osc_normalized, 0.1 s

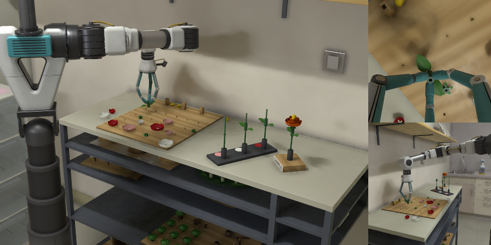R 506 -453 74, 1 0 -100, -95 32 -1, 7, tips 0 -8 199, 9 5 199, -9 6 200. Base. Camera -1778 -199 927, 91 -17 -39, -18 -98 1

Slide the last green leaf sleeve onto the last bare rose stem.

[-0.134, -0.055, 0.038, -0.001, -0.001, 0.080, 1.00, 0.000, 0.000, 0.000, 0.000, 0.000, 0.000, 0.000, 0.000, 0.000, 0.000, 0.000, 0.000]
